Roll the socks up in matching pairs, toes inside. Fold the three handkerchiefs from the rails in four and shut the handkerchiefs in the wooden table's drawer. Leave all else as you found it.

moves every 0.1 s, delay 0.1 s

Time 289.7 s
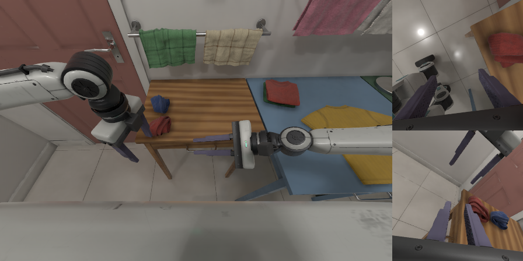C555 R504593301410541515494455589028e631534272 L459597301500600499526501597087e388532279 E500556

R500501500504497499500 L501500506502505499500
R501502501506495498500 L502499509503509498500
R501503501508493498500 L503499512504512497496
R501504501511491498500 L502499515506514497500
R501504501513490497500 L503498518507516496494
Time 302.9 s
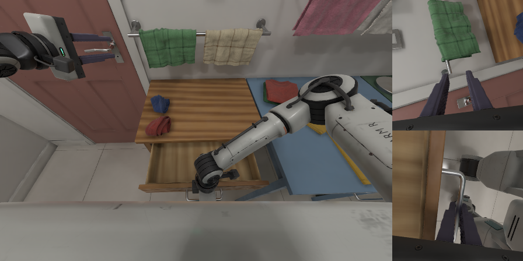C555 R514646265501598480504480402010e575545304 L433547369528535589489594467036e371528247 E500556

R497500488496501501500
R497500488
R497500489497501501500
R497500490497501501500
hold
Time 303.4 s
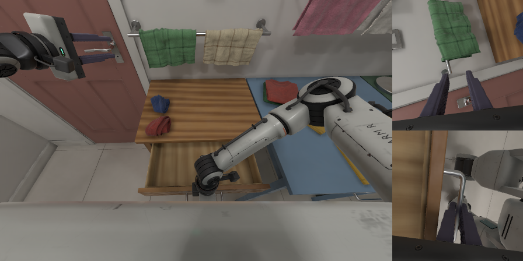C555 R514646261501597476504476403010e575546304 L433547369528535589489594467036e371528247 E500556

hold
R500500500500500500500
hold
hold
hold
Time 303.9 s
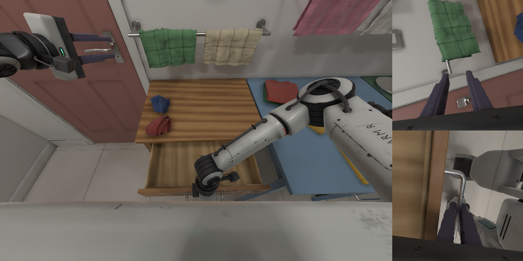C555 R514646261501597476505476403010e575546304 L433547369528535589489594467036e371528247 E500556

hold
hold
hold
R500500500500501500504
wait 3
R500500500500500500507
hold
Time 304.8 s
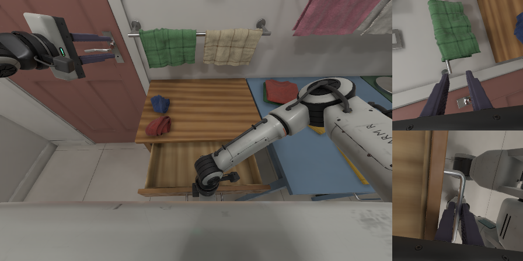C555 R514646261501597476504476403014e575546304 L433547369528535589489594467036e371528247 E500556

hold
hold
R499496500499501500500
R497489498498501501500
R497478498
R499468500
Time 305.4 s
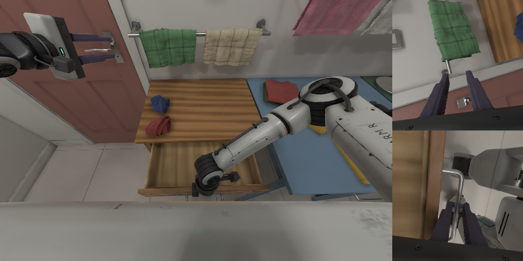C555 R514644260500597475503475403021e576545304 L433547369528535589489594467036e371528247 E500556

R500461500
R501461503
R501464508503500500504
R500468514507500501500e502471501 L501500501499499500500
R499472522510500501508 L501500502
